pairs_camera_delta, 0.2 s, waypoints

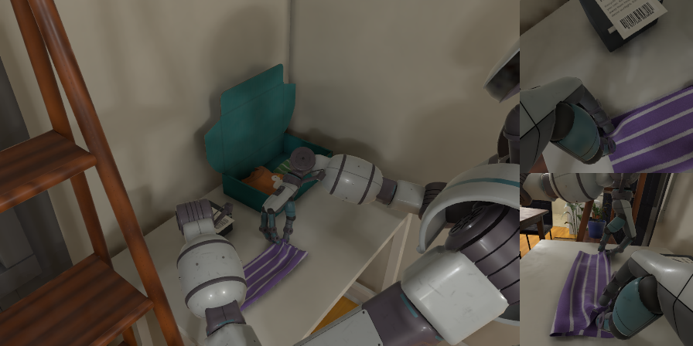R 66 201 1365, 9 99 14, -87 15 -47, 13, tips 21 41 153, 30 74 155, 6 74 155. L -112 305 1227, 48 85 20, 61 -16 -78, 7, tips 21 -45 153, 30 -71 155, 6 -73 154. Base. Camera 999, -1 -81 -58

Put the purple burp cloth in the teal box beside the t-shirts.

R: position x=+0 y=-1 z=+0 rotation rx=+0.1 ry=-0.2 rz=+0.2 grip=+8 thumb thumb_x=+0 thumb_y=-4 thumb_z=+0 index index_x=+0 index_y=+5 index_z=+0 middle middle_x=+0 middle_y=+5 middle_z=+0 | L: position x=+0 y=+0 z=+0 rotation rx=+0.2 ry=+0.0 rz=+0.3 grip=+11 thumb thumb_x=+0 thumb_y=+7 thumb_z=+0 index index_x=+0 index_y=-7 index_z=+0 middle middle_x=+0 middle_y=-5 middle_z=+0 | base forward=+1 left=-1 turn_left=+0.0
